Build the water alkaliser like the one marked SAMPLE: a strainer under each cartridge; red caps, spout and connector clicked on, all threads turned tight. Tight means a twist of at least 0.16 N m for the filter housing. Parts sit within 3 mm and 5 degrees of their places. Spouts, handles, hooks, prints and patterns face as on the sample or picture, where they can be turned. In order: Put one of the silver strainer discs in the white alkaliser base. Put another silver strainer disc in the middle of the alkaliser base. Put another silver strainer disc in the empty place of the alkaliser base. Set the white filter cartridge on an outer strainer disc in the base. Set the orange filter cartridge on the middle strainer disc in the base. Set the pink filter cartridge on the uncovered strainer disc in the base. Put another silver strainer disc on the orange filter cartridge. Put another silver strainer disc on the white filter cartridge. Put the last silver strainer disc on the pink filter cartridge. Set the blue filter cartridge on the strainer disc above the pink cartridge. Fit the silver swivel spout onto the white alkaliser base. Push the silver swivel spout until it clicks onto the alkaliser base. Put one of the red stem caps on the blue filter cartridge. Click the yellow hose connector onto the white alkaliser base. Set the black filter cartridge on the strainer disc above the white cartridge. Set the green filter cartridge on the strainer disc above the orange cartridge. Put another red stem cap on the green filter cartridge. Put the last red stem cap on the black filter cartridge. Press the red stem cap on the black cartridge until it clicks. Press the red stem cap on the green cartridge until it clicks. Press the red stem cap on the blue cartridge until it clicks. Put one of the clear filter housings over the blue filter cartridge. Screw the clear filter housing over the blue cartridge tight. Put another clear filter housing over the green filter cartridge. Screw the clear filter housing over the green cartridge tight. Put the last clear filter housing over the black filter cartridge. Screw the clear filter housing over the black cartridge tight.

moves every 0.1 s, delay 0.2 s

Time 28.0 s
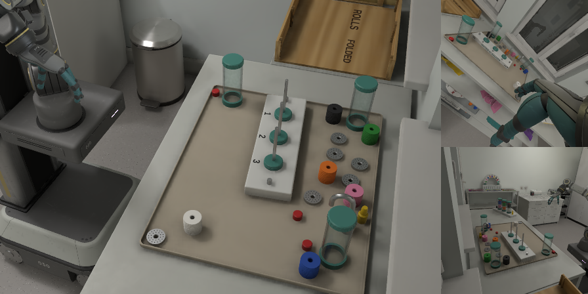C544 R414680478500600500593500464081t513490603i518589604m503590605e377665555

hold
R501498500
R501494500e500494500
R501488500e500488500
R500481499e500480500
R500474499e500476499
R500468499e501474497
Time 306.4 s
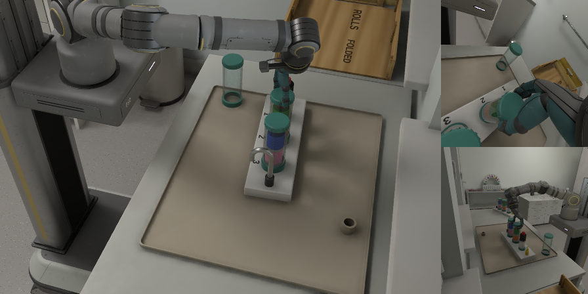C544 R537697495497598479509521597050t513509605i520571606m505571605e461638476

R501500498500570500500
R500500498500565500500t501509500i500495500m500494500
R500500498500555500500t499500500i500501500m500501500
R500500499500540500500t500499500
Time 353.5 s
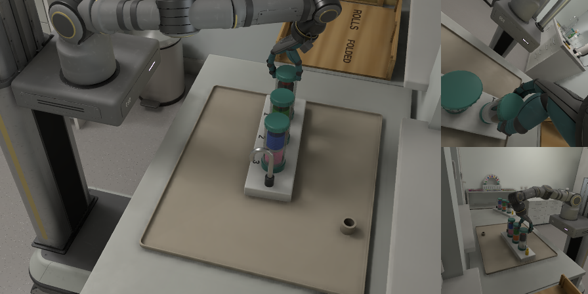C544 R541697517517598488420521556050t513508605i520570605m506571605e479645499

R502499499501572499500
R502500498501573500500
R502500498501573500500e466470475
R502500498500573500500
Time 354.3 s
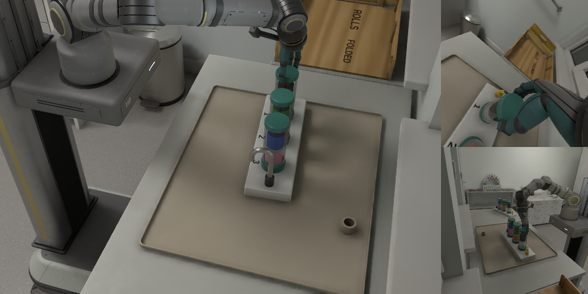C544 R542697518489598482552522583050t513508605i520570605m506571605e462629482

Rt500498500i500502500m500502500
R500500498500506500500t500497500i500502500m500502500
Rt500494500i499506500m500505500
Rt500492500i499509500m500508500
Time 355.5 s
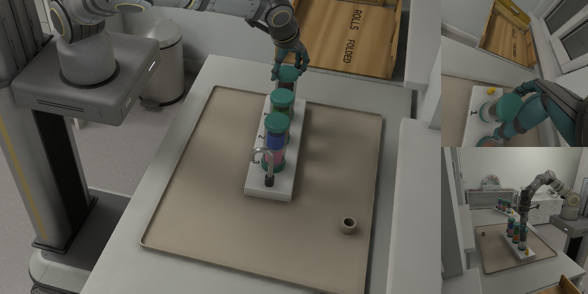C544 R541696517485598486574521563070t513498605i520580605m506580605e459622484

R499499500500428500500
R499500500500428500500
R498502499500428501500t500504500i500495500m500495500
R498504499500428501500
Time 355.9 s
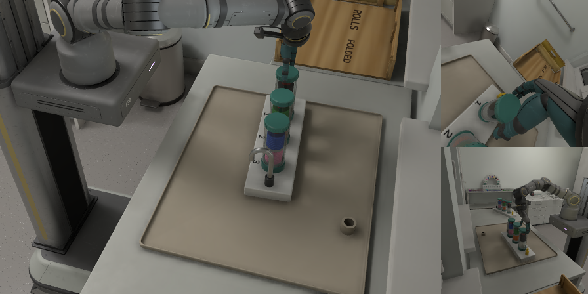C544 R541694517498598479512521597070t513498605i520580605m506580605e467635483

R498507499499434501500t500504500i500495500
R498508500499444500500t499504500i500495500m500495500
R499507500499460500500t499504500i500495500m500495500
R499504499500477500500t500504500i500495500m500495500
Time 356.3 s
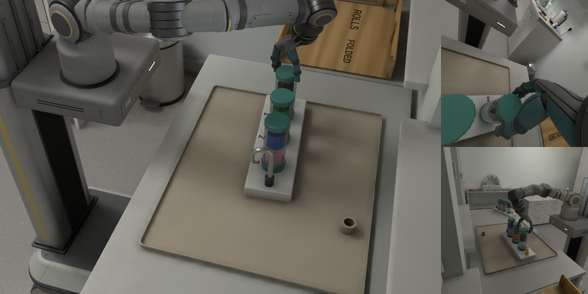C544 R542695517513598484438521576061t513502605i520576605m506576605e477644495

R500501499500490500500t500504500i500495500m500495500
R500500499t500504500i500499500m499500500
Rt500499500
Rt500506500i500497500m500496499
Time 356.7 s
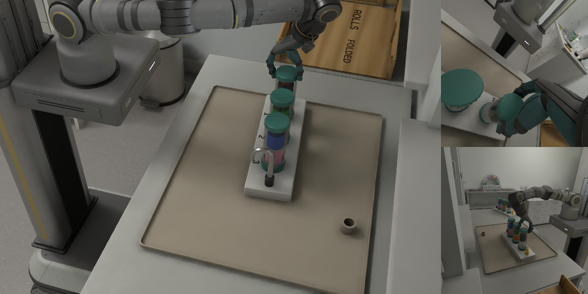C544 R541697517518598490415521549053t513506605i520571605m506572605e480646500

R500500499500502500500t500513499i499493500m500492499
R500500499500512500500t501518498i499490499m500490498
R500500499500526500500
R501500500500545499500t501517498i499489499m500489498
R501500500500559499500
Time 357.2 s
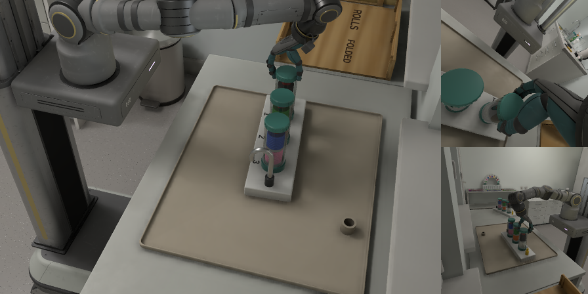C544 R541697517518598489417521551050t512508605i520570605m505571605e479646500

R502500499500568500500
R502500499500572500500
R502499499500573500500e467476467
R502499498500573499500
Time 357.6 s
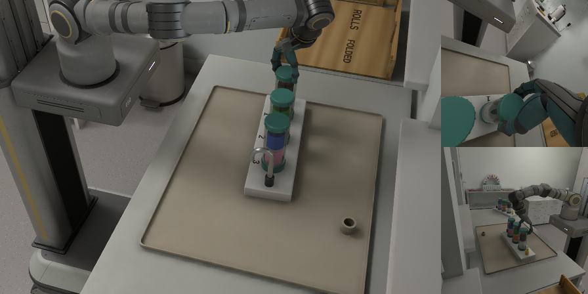C544 R541697517510598481457521588049t512508605i520570605m505571605e474642490

R502500498500573499500
R501500497500572499500t501513499i499492500m500492499
R501500497501563499500t500504500i500497500m500497500
R500500497501551499500t500499500i500501500m500501500
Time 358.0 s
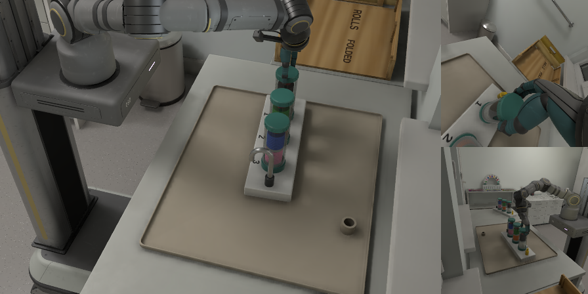C544 R541697517493598480535522591049t513508605i520570605m505571605e464634481

R500500497500532500500i500501500m500501500
R500500497500517500500t500498500i500502500m500502500
Rt500497500i500502500m500502500
Rt500494500i499506500m500505500
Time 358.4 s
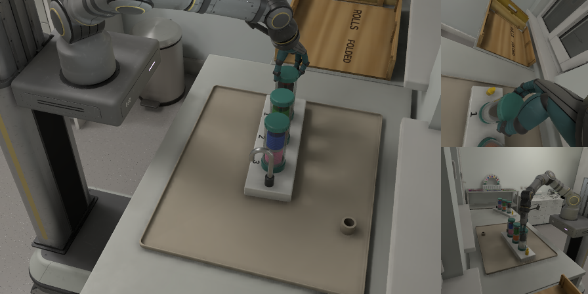C544 R541697517483598489582520554053t513507605i521572605m506573605e458621485

Rt500492500i499509500m500508500
R499499500t500494500m500506500
Ri500503500m500503500
Ri500499500
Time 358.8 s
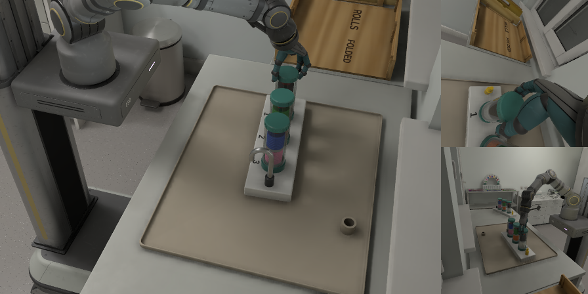C544 R541698517483598490585520549063t513502605i520578605m506578605e458620486

R500497500500493500500
R500494500500481500500
R500492500500463500500
R499491500500447500500
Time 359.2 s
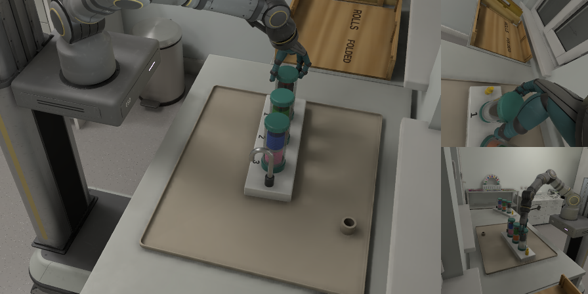C544 R541697517483598489584520550069t513498605i520580605m506581605e458620486

R499493500500435500500
R499496500500429500500
R499499500500427500500
R499500500500426500500
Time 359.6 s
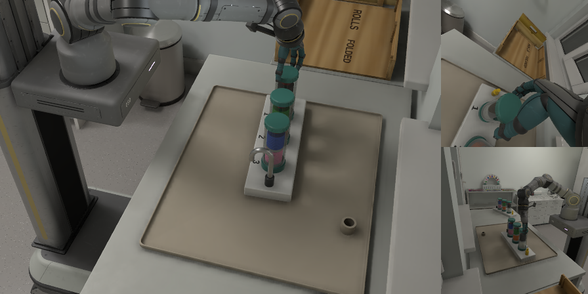C544 R541695517490598482549521584069t513498605i520580605m506581605e461630481

R498502500500426500500t500505500i500495500m500495500
R498505499499426500500
R498507499499432501500m500495500
R499508499499442501500t500504500i500495500m500495500
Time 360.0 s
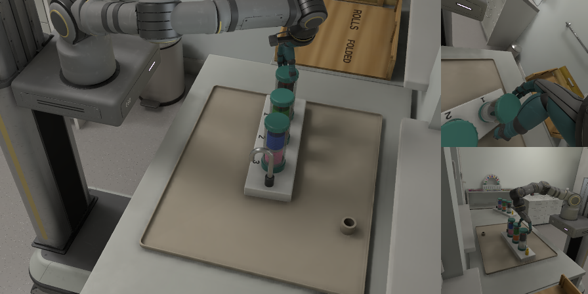C544 R542694517507598480471521593068t513499605i520579605m506580605e472641488

R499507500499459501500t500504500i500495500m500495500
R499504500499476500500t500504500i500495500m500495500
Rt500504500i500499500m500495500
Rt500499500m499500500
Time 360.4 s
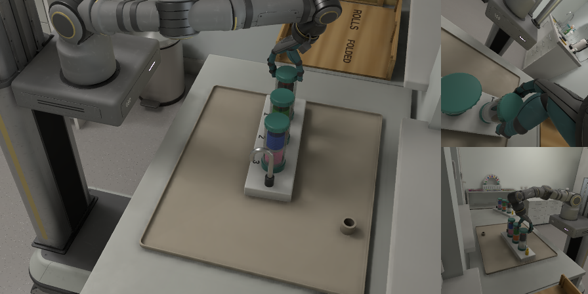C544 R542697517517598489418521553056t513505605i520573605m506573605e479646500

Rt500506500i500497500m500498500
Rt500513499i500493500m500494499
R500499499500502500500t501519498i500491499m500491498
R500499499500513500500m500492499
R500500499500527500500t501518498i499489499m500490499
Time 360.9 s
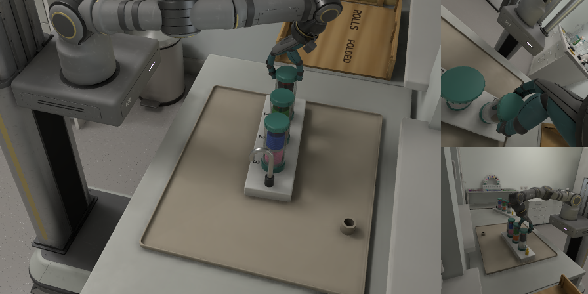C544 R542697517519598490413521545052t513507605i520571605m505571605e480646501

R501500499500545499500
R501500500500559499500t502518498
R501499499500568499500
R502499499501572499500
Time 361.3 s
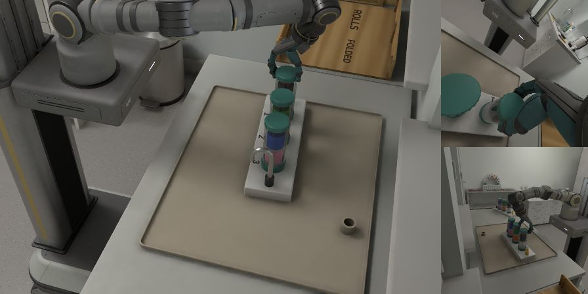C544 R542698517514598484432521570050t512508604i520571605m505571605e477645494

R502499499501573499500
R502500498501573499500
R501500498500573500500e468464484
R501500498500571500500t501513499i499492500m500492499
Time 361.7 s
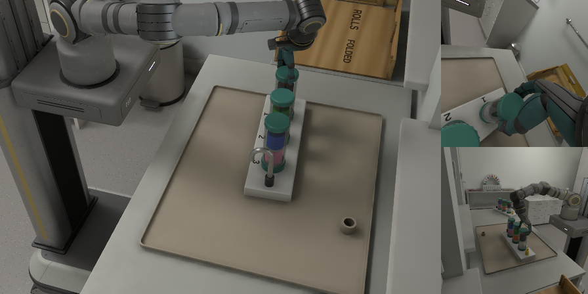C544 R542698517502598479493521597050t512509605i520571605m505571605e470639485

R500500498500563500500t500504500i500497500m500497500
R500500497500551499500t500499500i500501500m500501500
R500500498500533499500t500499500i500501500m500501500
R500500498t500498500i500502500m500502500
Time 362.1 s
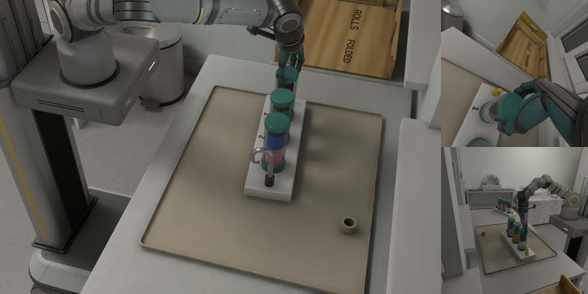C544 R542698517486598484565521573050t513508605i520571605m505571605e461627482

Rt500498500i500502500m500502500
Rt500494500i499505500m500505500
Rt500492500i499507500m500507500
Rm500505500
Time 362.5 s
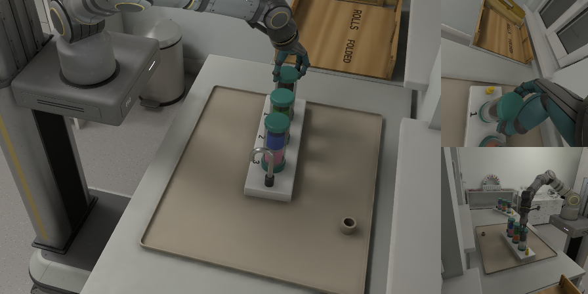C544 R542698517483598488583520552056t513506605i521574605m506574605e458621485

Ri500503500
hold
R500499501
hold
hold
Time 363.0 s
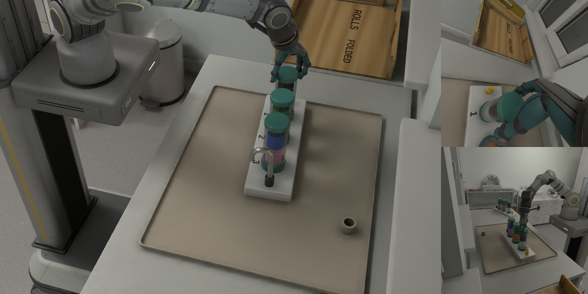C544 R541698517483598488583521552069t513498605i520581605m506580605e458621485

hold
hold
R499496499500488500500
R499492500500475500500
R499491500500457501500
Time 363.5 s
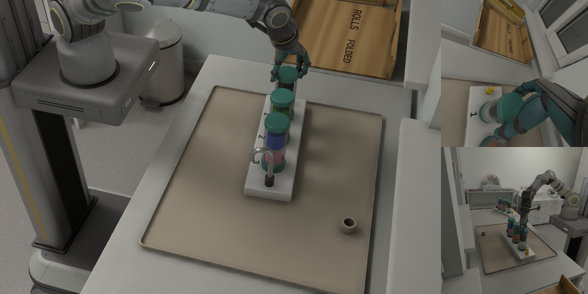C544 R541697517483598488582521554069t513498605i520581605m506580605e458621485

R499492500500445501500
R499495500500437501500
R499497500501433500500
R498499500500432500500
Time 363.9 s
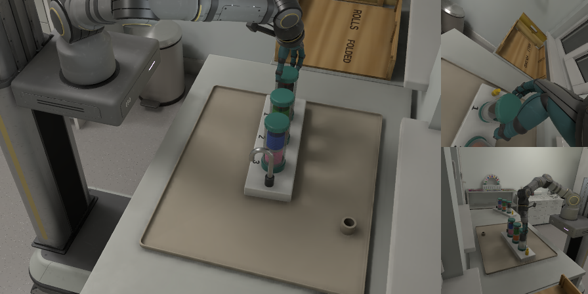C544 R541695517491598480542522588069t513498605i520581605m506580605e463631481

R498501500500432500500t500502500i500497500m500497500
R498503500500432500500t500505500i500495500m500495500
R499506499500434500500i500495500
R499508499500442500500t500504500i500495500m500495500
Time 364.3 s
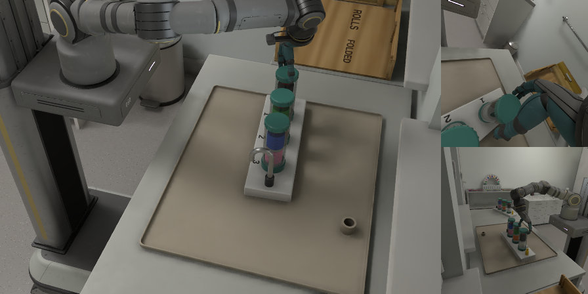C544 R542695517505598479478521595067t513499605i520579605m506579605e470639485

R499508499499453500500t500504500i500495500m500495500
R499505499499471500500t500504500i500495500m500495500
R499502499499485500500t500504500i500495500m500495500
Rt500504500i500495500m500501500
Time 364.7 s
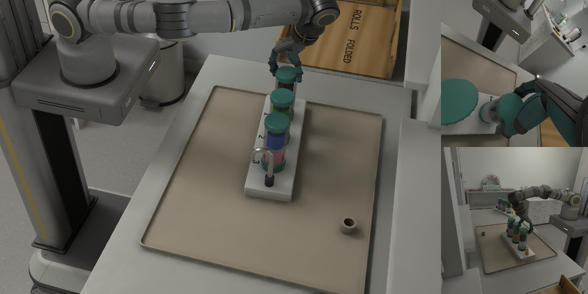C544 R542697517516598487425521563056t513504605i520573605m505573605e478645496

Rt500501500i500499500m500499500
R500500499t500507500i500497500m500496499
Rt501514499i499493500m500492499
R500500500500506500500t501518498i499491499m500490498
R500500500500517500500
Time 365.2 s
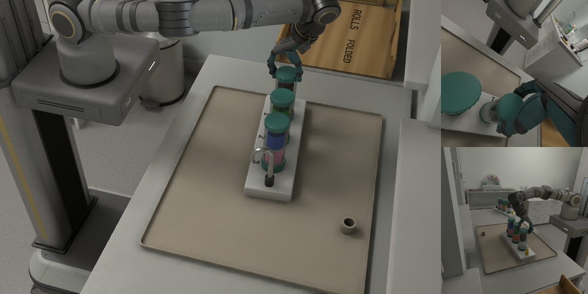C544 R542698517517598488421521557052t513507605i520571605m505571605e479646498

R501500500500533500500t501518498i499489499m500489498
R501500500500548500500
R501500499500559500500
R501500499500564499500
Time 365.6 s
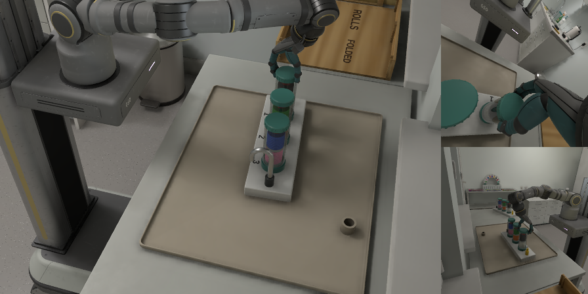C544 R542698517514598484435521573050t513508604i520570605m506570605e478645496

R501500499501566499500
R501500499501567499500e468476471
R501500498501567500500
R501500498500567500500
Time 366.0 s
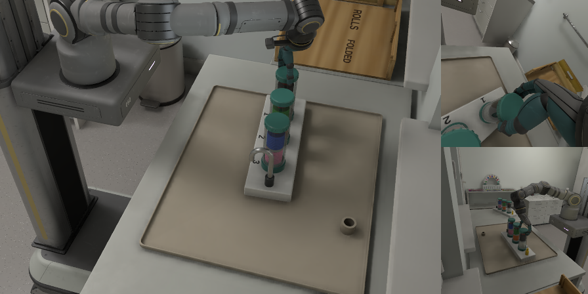C544 R541698517499598479507521597050t512508605i520570605m506570605e468638483

R501500498500562500500
R500500498500553499500
R500500497500538499500
hold
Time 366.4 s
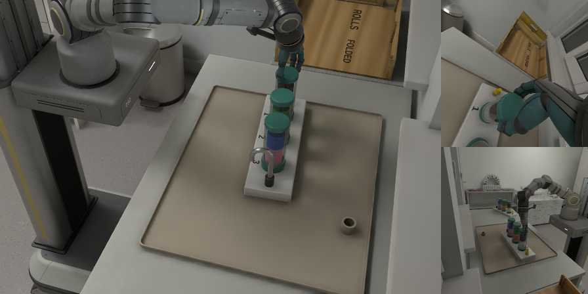C544 R542698518485598485569521569050t512508604i520570605m506570605e460627482

R499500498500509500500
hold
Rt504518498
hold
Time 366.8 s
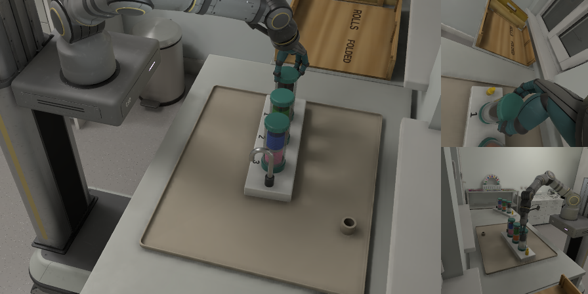C544 R542698518484598489581520555050t511508604i520570605m506571605e458622484

Rt503513499i499493500m499492499
R499500498499499500500t500504500i500497500m500497500
R499500498499498500500t499499500i500501500m500501500
Rt499498500i500501500m500501500
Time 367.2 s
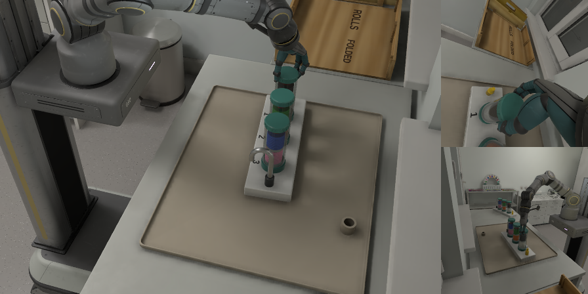C544 R542698518484598489581520555050t512508604i520570605m505571605e458622484

Rt499498500i500501500m500501500
R500500499t500497500i500502500m500502500
Rt500495500i500505500m500505500
Rt501493500i499509500m500509500
Rt501494500i499507500m500506500
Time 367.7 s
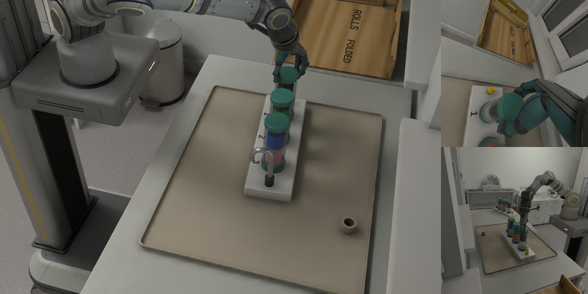C544 R541698517484598488580520556055t511506605i520573605m506574605e458622484

Ri500503500m500503500
R500497500500493500500
R499494500500480500500
R499491500500463501500
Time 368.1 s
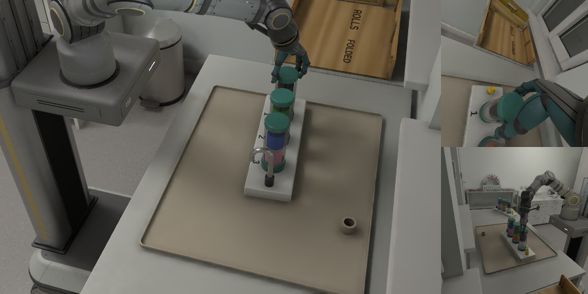C544 R541698517484598488580521556069t512499605i520581605m506581605e459622484

R499491500500445501500
R499493500500434501500
R499497500500427500500
R499500500500425500500t500505500i500495500m500495500
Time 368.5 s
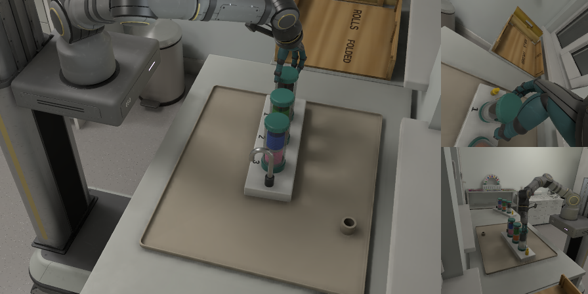C544 R541696517488598482557521579070t512498604i520580605m506581605e461629481

R498504500500425500500
R498507500500431501500i500495500m500495500
R498509499500441501500t500505500i500495500m500495500
R499507499500457500500t500505500i500495500m500495500
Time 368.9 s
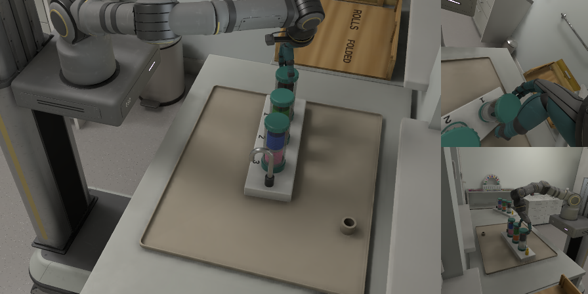C544 R542696517507598480470521593062t513502605i520576605m506577605e474643489

R499504499500475500500i500495500m500495500
Rt500504500i500495500m500495500
Rt500499500i500499500m500499500
Rt500507500i500497500m500498500
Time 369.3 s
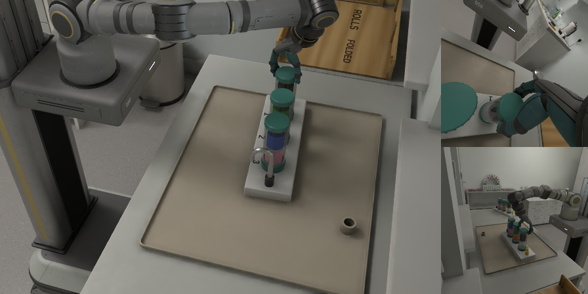C544 R542698517515598485432521570053t513506605i520572605m506572605e478646495

R500500499t500514499i499494500m500495499
R500500499500501500500t501519498i499491500m500492499
R500500499500503500500m500491499
R500500499500507500500t500518497i500489499m500490498
R500500500499515500500
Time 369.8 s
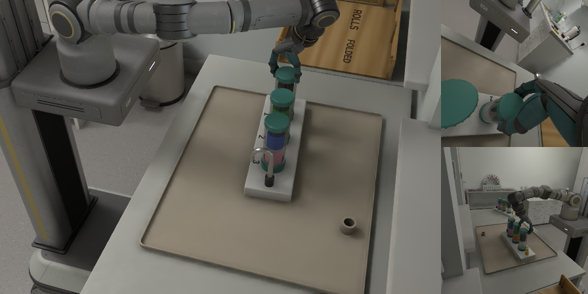C544 R542698517515598486431521569050t513509605i520571605m505571605e478646496

R500500500499522499500t501518498
R500500500500527499500t503518498
R501500499500529499500
R501500499500530500500
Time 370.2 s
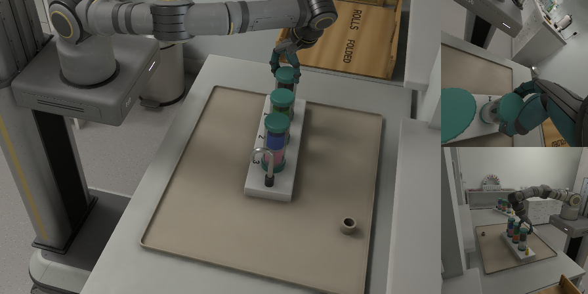C544 R541698517512598482446521582049t510508604i521570605m506571605e476645492

R501500499500529500500t506519498i498491500
R501500499500524500500
R500500499500498500500t509519498m499490499
hold
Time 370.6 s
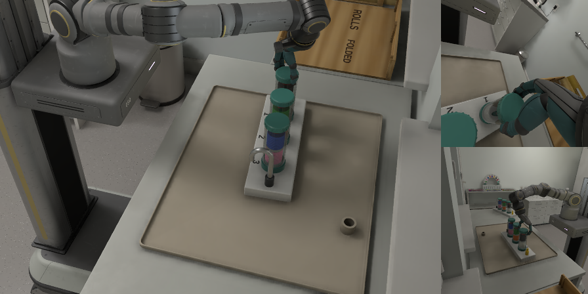C544 R541698517505598480474521594049t508509604i521570605m506571605e472642487

R500500500
hold
hold
Rt504516498i498491499m500492499
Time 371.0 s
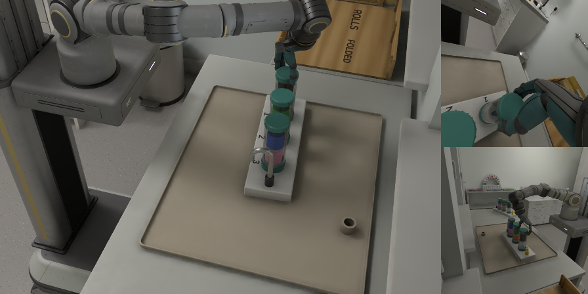C544 R542698517507598481466520592050t513508604i520571606m505570605e474643489

R499500499500499500500t502507500i499496500m500497500
Rt500499500i500501500m500501500
Rt500499500m500501500
R500500499499499499500t500499500i501502500m500502500
Rt500498500i500502500m500502500
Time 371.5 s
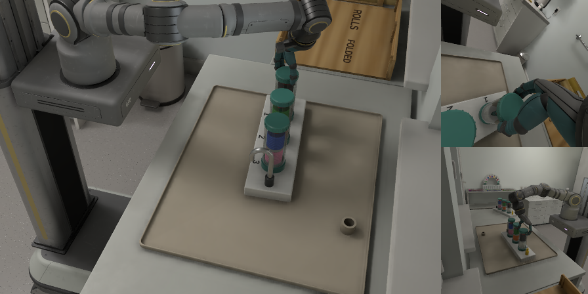C544 R541698517507598481465520591053t512506604i520572606m505572605e474643489

Rt501495500i500505500m500505500
R499500499500500500500t501492500i500509500m500509500
Ri500506500m500507500
Rt500496500m500504500
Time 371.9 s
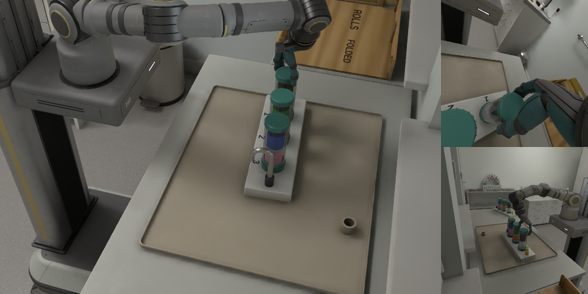C544 R542698517508598480464521591059t512504604i520575606m505575605e474643489

R499498500t500497500i500502500m500502500
R496491501500502500500t500496500i500504500m500504500
R489482501500504500500t500496500
R477472502500507500500
R464466503500510500500
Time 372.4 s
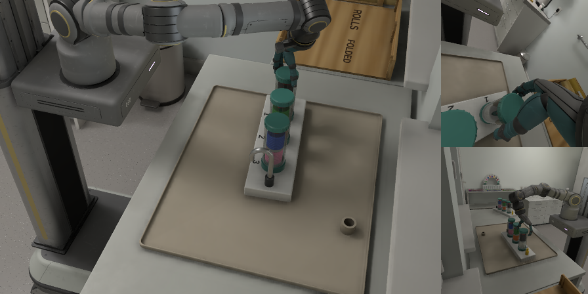C544 R541698517507598480465521591073t513497604i521582606m505582605e473643488

R452462504501512500500
R444462505501512500500
R441465505
R441470505500504501500e450476480
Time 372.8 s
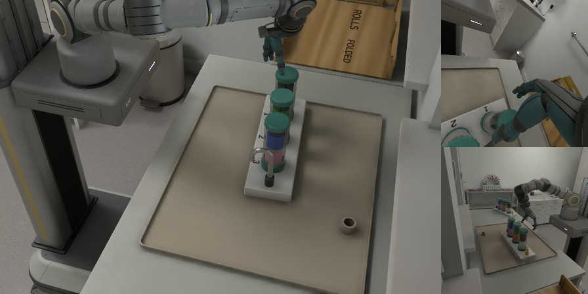C544 R529686518506598480476521595078t513494604i521584606m505584605e459630478

R449478505e459490481
R460485504e469498485
R476491502
R488496500
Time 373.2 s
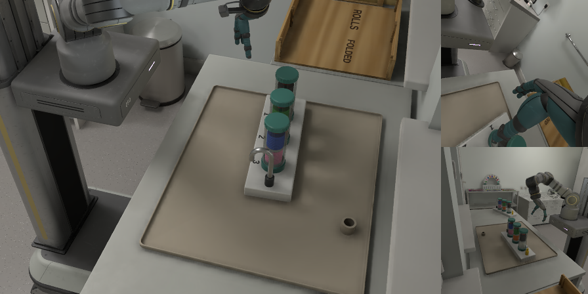C544 R513677519505598479481521596078t513494604i521584606m505584605e447624473

hold
hold
hold
hold
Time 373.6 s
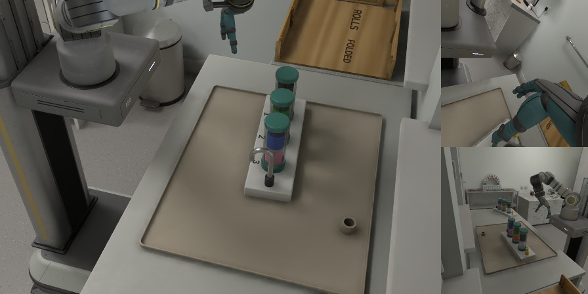C544 R506675520504598479481521596078t513494604i521584606m505584605e442624471

hold
hold
hold
hold
